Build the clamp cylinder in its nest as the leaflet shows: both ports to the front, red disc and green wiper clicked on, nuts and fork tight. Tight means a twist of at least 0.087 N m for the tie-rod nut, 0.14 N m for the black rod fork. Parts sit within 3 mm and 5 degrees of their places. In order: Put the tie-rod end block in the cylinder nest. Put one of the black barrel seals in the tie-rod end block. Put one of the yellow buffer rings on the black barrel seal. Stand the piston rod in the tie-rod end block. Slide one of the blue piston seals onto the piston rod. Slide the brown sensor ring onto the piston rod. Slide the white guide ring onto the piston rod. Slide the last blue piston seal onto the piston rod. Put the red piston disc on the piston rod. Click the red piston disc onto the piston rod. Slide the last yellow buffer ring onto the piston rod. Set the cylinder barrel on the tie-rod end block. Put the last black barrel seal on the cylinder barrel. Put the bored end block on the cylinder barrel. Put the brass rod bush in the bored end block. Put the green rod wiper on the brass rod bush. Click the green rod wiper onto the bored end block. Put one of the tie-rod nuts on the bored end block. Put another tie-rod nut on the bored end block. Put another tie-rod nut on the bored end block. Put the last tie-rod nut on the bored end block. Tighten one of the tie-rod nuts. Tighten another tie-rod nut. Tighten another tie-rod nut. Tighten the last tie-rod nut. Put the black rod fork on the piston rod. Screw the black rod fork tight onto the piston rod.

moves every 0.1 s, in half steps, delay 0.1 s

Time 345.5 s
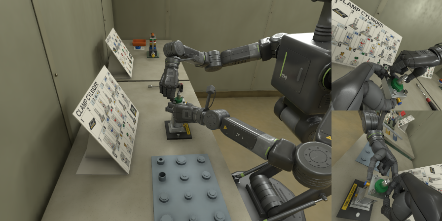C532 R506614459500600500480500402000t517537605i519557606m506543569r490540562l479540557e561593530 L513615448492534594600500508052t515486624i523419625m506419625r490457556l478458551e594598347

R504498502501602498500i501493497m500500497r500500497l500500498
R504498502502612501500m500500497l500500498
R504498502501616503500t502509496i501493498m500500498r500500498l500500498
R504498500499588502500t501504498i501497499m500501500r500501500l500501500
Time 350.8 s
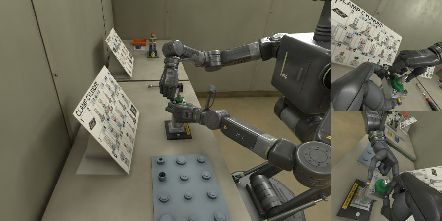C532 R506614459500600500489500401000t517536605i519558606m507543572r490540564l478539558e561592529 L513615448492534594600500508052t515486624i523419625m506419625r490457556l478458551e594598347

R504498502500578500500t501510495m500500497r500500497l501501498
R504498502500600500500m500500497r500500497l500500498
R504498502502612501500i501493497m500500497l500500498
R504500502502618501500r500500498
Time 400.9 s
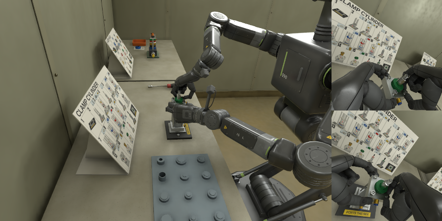C532 R517614460500600501401500517001t517535606i519559606m507543570r490540562l479539556e559546531 L513615448492534594600500508052t515486624i524420625m506420626r490457556l478458551e594598347

R502500501500534500500t501507497i501495498m500500497r500500497l501501497
R503500499500568500500t500504498i500498499m500500497e489496439
R503498499500596500500m500500497r500500497l501501498
R503498499502612501500t501506497i501497499m500500497l500500498
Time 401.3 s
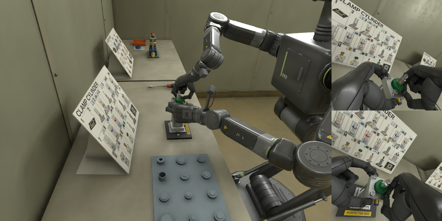C532 R517614460501600500406501533000t517537605i519557606m507543570r490540562l479540556e558546527 L513615448492534594600500508052t515486624i524420625m506420626r490457556l478458551e594597347

R503500499502618501500t501507497i501495498m500500497r500500497l500500498e489524399
R503498499502602501500t501504498i501497499m500500499r500500499l500500499
R504498502500562500500t500501500i499500500m500500501r500500501l500500501
R503498503500508500500t500499500i499501500m500500502
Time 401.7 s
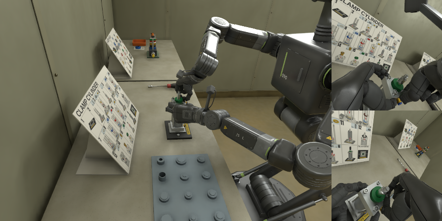C532 R517614460500600500454500589000t517537605i519558606m507544566r491540559l479540553e556549509 L513615448492534594600500508052t515486624i524420625m506419626r490457556l478458551e594598347

R500498504500446500500t500498500i499502500
R500498504500404500500i500501500e506474572
R500498504500386500500
R500498504500386500500t500499500
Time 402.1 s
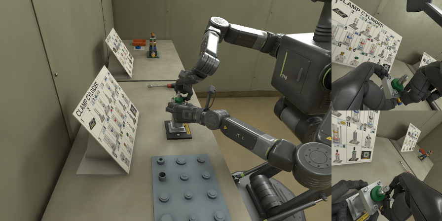C532 R517614460500600500434500575001t517535605i518559606m507544568r491540560l478540555e557548515 L513615448492534594600500508052t515486624i524420625m506419626r490457556l478458551e594598347

R500498504500400500500e517490588
R501498503498428499500
R502498501498462499500
hold
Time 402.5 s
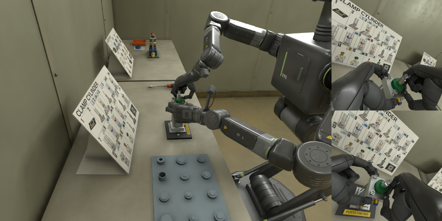C532 R517614460500600501401500516003t517534606i518560606m507544568r491540560l478540555e559545531 L513615448492534594600500508052t515486624i524420625m506420626r490457556l478458551e594598347

hold
Rt501501501i500500502m499500506r499500506l500499505
R499498502500504500500t501500500i500501501
R501500503500526500500t501503499i500498500m500500504r500500504l500499503
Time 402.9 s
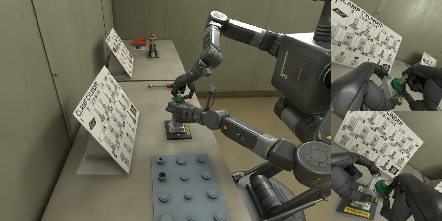C532 R517614460501600500401501511002t517534606i518559606m507543569r490540561l478540556e560546533 L513615448492534594600500508052t515486624i524420625m506420626r490457556l478458551e594598347

R502500501500556500500t501507497i501495498m500500498r500501498l501500498
R503500499500588500500t501512494i501491495r500500497e484504421
R503500499502608501500m500500497r500500497
R503498499502618501500i501492497m500500497r500500497l501500498
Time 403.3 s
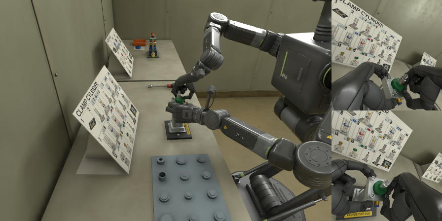C532 R517614460501600500410501544000t517536605i519557606m506543571r490541563l479539557e558546524 L513615448492534594600500508052t515486624i524420625m506419626r490457556l478458551e594598347

R503498499502614501500t502508497i501495498r500500498e492528407
R502498501502576501500t501502499i501498499m500500501r500501500l500501500
R502498501500526500500t500499500i500500499r500500502l500500501
R501498503500462500500t500498500i500501500
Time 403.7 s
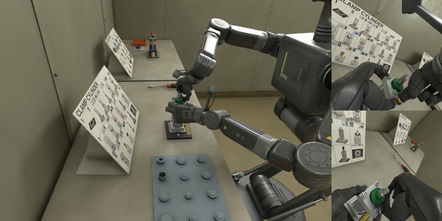C532 R517614460500600500461500592000t517537605i519557606m506543569r490540561l479540555e556550508 L513615448492534594600500508052t515486624i524420625m506419626r490457556l478458551e594598347

R500498504500414500500e505478565
R500498504500388500500
R500498504500384500500i500500499e512480599
R500500504500398500500
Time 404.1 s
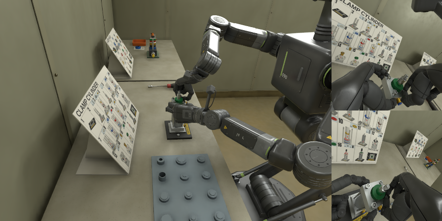C532 R517614460500600500423500564001t517535605i519558606m506543571r490540563l479540556e557547518 L513615448492534594600500508052t515486624i524420625m506419626r490457556l478458551e594597348

R501498503500418500500t500501500i499500501m500500503r500500503l500500503e515498572
R501498503498452499500t501506498i500496500m500500501r500500501l500500501
R501498503498484499500t501510496i501493498m500500498r500501498l500500499
R502498501498524499500t502511495i502491496r500500497
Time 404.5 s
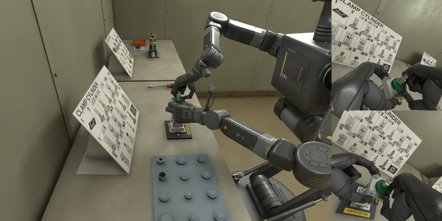C532 R517614460500600501401500512001t517535605i519558606m506543573r490540565l479539558e559546532 L513615448492534594600500508052t515486624i524420625m506419626r490457556l478458551e594598347

R502498501500558500500t501511495m500500497r500500497l501501498e490498448
R501498498500588500500t501509496i501493497m500500497r500500497l501501498
R503498499500608500500t501508497i500495498m500500497l501501498e484510404
R503498499502620501500t502509495i501494497m500500497r500500497l500500498
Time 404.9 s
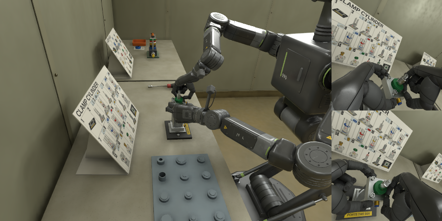C532 R517614460501600500410501543000t517537606i519556606m506543569r490540561l479540556e558546524 L513615448492534594600500508052t515486624i524420625m506419626r490457556l478458551e594598347

R503498499502614501500t501507496i501495497r500500498l500500499
R502500501502574501500t500503499i500498499m500500501r500500501
R503500503500526500500t500499500i499500500l500500501
R502498505500464500500t500498500i500501500e502484525
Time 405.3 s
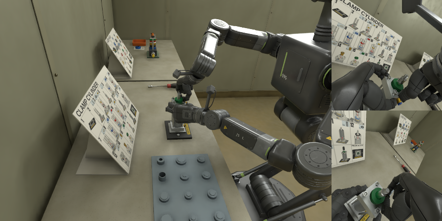C532 R517614460500600500460500592000t517537605i519557606m506543566r491540559l479540554e556551508 L513615448492534594600500508052t515486624i524420625m506420626r490457556l478458551e594598347

R500498504500414500500t500498500i500501500
R500500504500388500500e510470585
R500498504500384500500t500499500
R501498503500396500500i500501500
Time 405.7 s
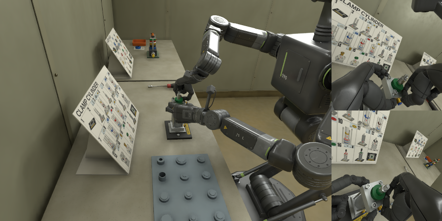C532 R517614460500600500424500565001t517535606i519558606m506543567r491541561l479540555e557547518 L513615448492534594600500508052t515486624i524420625m506419626r490457556l478458551e594598347

R501500503500418500500t501500501i500499502m500500507r500500505l500499505
R500498500498452499500t501502500i500499501
R502498501498484499500t501507497i501495498m500500503r499500502l500499502
R503500499498524499500t501511494i501492495m500500497r499500497l501500497e496496479
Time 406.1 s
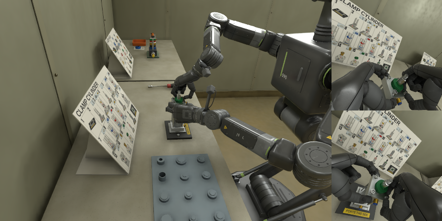C532 R517614460500600501401500512002t518534606i519558607m507543573r491540564l478539558e559546533 L513615448492534594600500508052t515486624i524420625m506419626r490457556l478458551e594598347

R502500501500556500500t501509495i501493496m500500497r500500497l501501497
R503498499500588500500t501509496i501493497m500500497r500500497l501501497
R503498499500608500500t501510496i501493497m500500497r500500497l501501498e484510404 Lt504463490i498520496
R503498499502620501500m500500497l500500498
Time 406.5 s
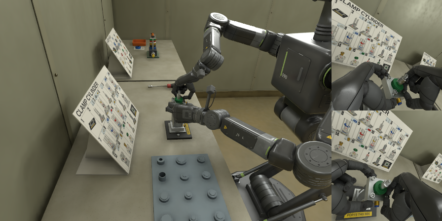C532 R517614460500600500410500543000t517536605i519556606m507543570r490540562l479540556e558547525 L513615448492534594600500508052t515486624i524420625m506419626r490457556l478458551e594598348

R503498499502614501500t502508497i501494498
R503498499502574501500t501503499i500498499m500500501r500500501l500500501
R504498502500526500500t501499500i500500499m500500502
R503500503500464500500t501498500i500501499e502486525
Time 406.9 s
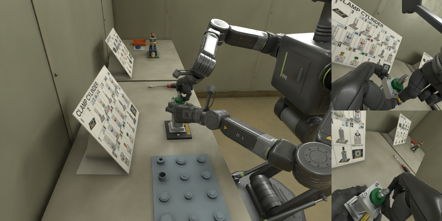C532 R517614460500600500460500592000t517537606i519557607m507543568r490540560l479540554e556551508 L513615448492534594600500508052t516486624i523420625m506420626r490457556l478458551e594598347

R500500504499414497500t501497500i500501499
R500498504501386498500
R500498504500384500500t500499500e513482597
R501498503499400502500
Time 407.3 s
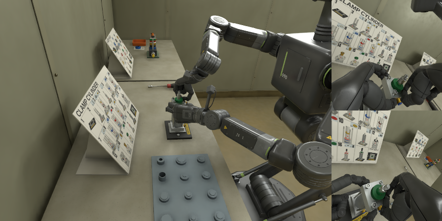C532 R517614460501600500423500564002t518534605i519558606m507543569r490540561l479540555e557548518 L513615448492534594600500508052t515486624i523420625m506420626r490457556l478458551e594598348

R501498503497420501500t500499501i500500502m500500505r500500505l500499504
R501498503498450499500t500501500i500500501
R499498502500482500500t500506498i500496499m500501502r500500502l500499502
R502500501500524500500t501511495i501492496m500500497r500500497l501500497e494496478
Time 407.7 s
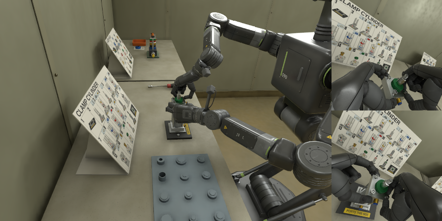C532 R517614460500600500401500512002t518533606i519558607m507543573r490540565l478539558e559547533 L513615448492534594600500508052t515486624i523420625m506420626r490457556l478458551e594597347

R503500499500558500500t501512495i502491496r500500497l501501497
R503498499500588500500m500500497r500500497e484500419
R503498499500608500500m500500497r500500497l501501498
R503498499502620501500m500500497l500500498
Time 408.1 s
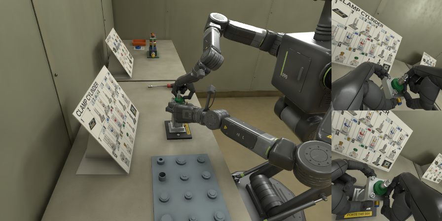C532 R517614460501600500410501543000t517537605i520556606m507543570r490540562l479540556e558546524 L513615448492534594600500508052t516486624i523420625m506420626r490457556l478458551e594597348

R503498499502612501500t502508496i500494497e492528407
R502498501502576501500t501502499i500498499m500500501r500500501l500500501
R502498501500528500500t500499500i500500499m500500502
R501498503500464500500t500498500i500501500
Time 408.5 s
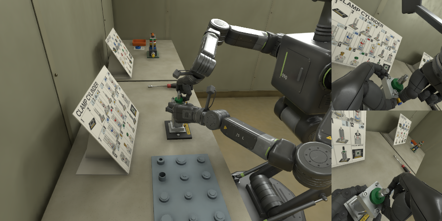C532 R517614460500600500460500592000t517537605i519557606m507543568r490540560l479540554e556551508 L513615448492534594600500508052t516486624i523420625m506420626r490457556l478458551e594598348

R500498504500414500500t500498501i500501500r500500501e505476565
R500498504500388500500
R500498504500386500500t500499500e514480595
R500500504500398500500i501500499
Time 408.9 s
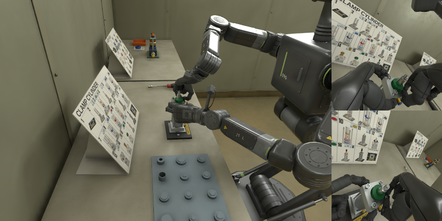C532 R517614460500600500423500564001t517534606i519558606m507543569r490540562l479540555e557547518 L513615448492534594600500508052t516486624i523420625m506420626r490457556l478458551e594598347

R500500504498418499500t501500500i500499501m499500505r500500504l500499504
R501498503498450499500t501503500i499500501 Lt502463490
R502498501498484499500t501507498i499496499m500501501r500501501l500499501
R502500501500524500500t501511495i501492496m500500497r500500497l500500497e492498477
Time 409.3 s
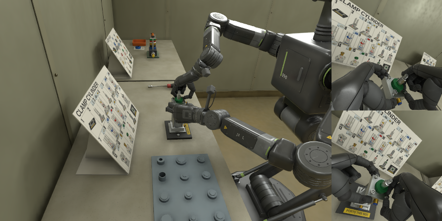C532 R517614460500600501401500512001t517534606i519558607m506543573r490540565l479539558e559547533 L513615448492534594600500508052t515486624i523420625m506420626r490457556l478458551e594598347

R502500501500558500500t501511494i501491495l501500497
R503498499500588500500i502492496m500500497r500500497l501501497e485498422
R503498499500608500500t502511495m500500497r500500497l501501498
R503498499502620501500m500500497l500501498
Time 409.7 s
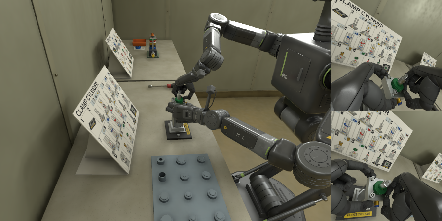C532 R517614460501600500410501544000t517537605i519556606m506543570r491540562l479539556e558547525 L513615448492534594600500508052t515486624i523420625m506420626r490457556l478458551e594598347

R503498499502612501500t501508497i500494498e494522408
R502498501502576501500t501502498i500498499m500500501r500500501l500500501
R501498503502526501500t501499500i499500500m500500502
R501500503500464500500t501498500i500501499e503482523
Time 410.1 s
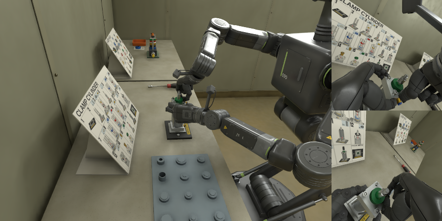C532 R517614460500600500461500592000t516537606i519557607m506543567r491540560l479540554e556550508 L513615448492534594600500508052t515486624i523420625m506420626r490457556l478458551e594598348

R500498504498414499500
R500498504498388499500t500499500i500501500
R500498504500386500500e513482592
R501498503500398500500
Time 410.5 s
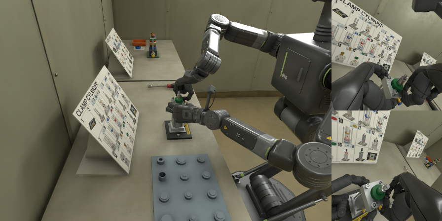C532 R517614460501600500424501564001t518535606i519558606m506543569r491540561l479540555e557546518 L513615448492534594600500508052t515486624i523420625m506420626r490457556l478458551e594598347

R501498503500418500500
R499498502499452502500
R499498502499482502500
R502498501i500500499
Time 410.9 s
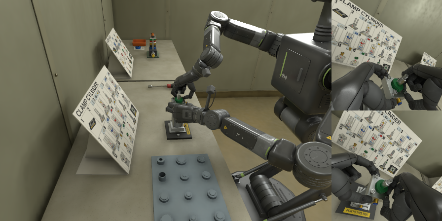C532 R517614460500600501401500512002t517534606i519559606m506543569r491540561l479540555e560545532 L513615448492534594600500508052t515486624i523420625m506420626r490457556l478458551e594598347

hold
hold
R502498501498500499500t500500501i499500502m500500505r499500505l500499505
R502498501498504499500t501503499i500499501m500500504r499500504l500499504
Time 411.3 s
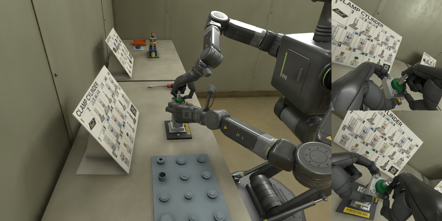C532 R517614460500600501401500511002t517534605i519559605m506543569r491540561l479540555e560545533 L513615448492534594600500508052t515486624i523420625m506420626r490457556l478458551e594598347

R502498501500526500500t501505498i500497500m500501500r499501500l501500500
R502500501500556500500m500500497r500500497e489496445
R503500499500586500500t500506498i500497499r500500497
R503498499500608500500t501507498i501496499m500500497r500500497l500500498
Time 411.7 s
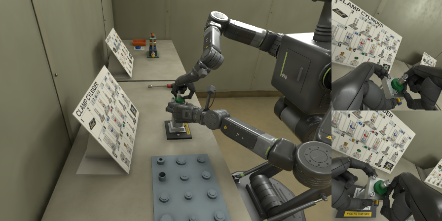C532 R517614460500600500407500536000t517536605i519557606m506543570r490540562l479540556e559545528 L513615448492534594600500508052t515486624i523420625m506420626r490457556l478458551e594598347

R503498499502618501500t501508497i501496498m500500497l500500498e488520397
R503498499503612499500t502506497m500500498
R502500501503574499500t501502499i500499499m500500501r500500501l501500500
R503500503500526500500t500498500i500501500m500500502l500500502
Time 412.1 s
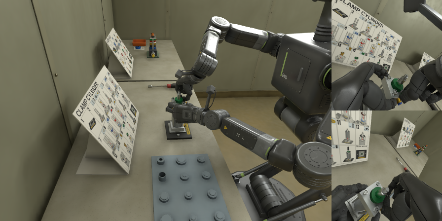C532 R517614460500600500457500590000t517537605i519557606m506543567r490540560l479540554e557548510 L513615448492534594600500508052t515486624i523420625m506420626r490457556l478458551e594598348

R502498505500464500500t500497500m500500502
R500498504500414500500t500498501i500501500l500500501e505474561
R500498504500386500500t500499500
R500498504498384499500
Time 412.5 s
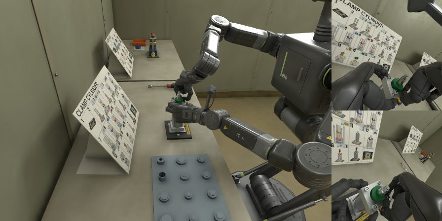C532 R517614460500600501431500572002t517534606i519559606m506543569r490540561l478540556e557547513 L513615448492534594600500508052t515486624i523420625m506420626r490457556l478458551e594598348

R501498503498398499500e515492591
R501498503500418500500t500499501i499499502m500500505r500500505l500499504
R501498503500450500500t501502500i500500501r500500504
R500498500500484500500t501507498i500496499m500501501r500500501l501500501
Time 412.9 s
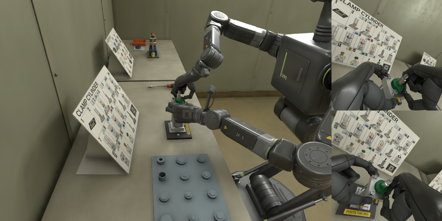C532 R517614460500600501401500515002t517534606i518559607m506543572r490540564l478539558e559545530 L513615448492534594600500508052t515486624i523420625m506420626r490457556l478458551e594598347

R503500499498524499500t502512495i502491495m500500497r500500497l501501497
R503500499497558501500t501512494l501501497e489498450
R503500499500588500500i502491496m500500497r500500497l501500497
R503498499502610501500m500500497r500500497l500500498e484512404
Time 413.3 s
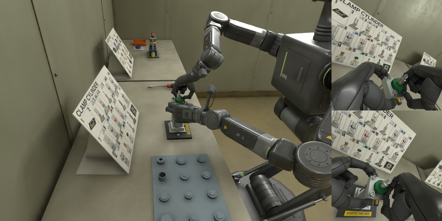C532 R517614460500600500406501535000t517537605i519557606m506543570r490540562l479540556e559545528 L513614448492534594600500508052t515486624i523420625m506420626r490457556l478458551e594598347

R503500499502618501500t502509496m500500497l500500498
R503500499502614501500t502507497i500494497e494524408
R502500501502578501500t501502499i500498499m500500501r500500501l501500500
R502500501500528500500t500499500i500501500m500500502l500500501
